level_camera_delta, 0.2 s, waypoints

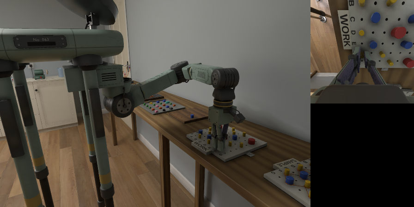R 226 347 619, 0 100 0, 89 0 45, 9. Base. Camera 383, -1 28 96, 100 4 0

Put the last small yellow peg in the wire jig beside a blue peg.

R499500499500500500508 B500500500
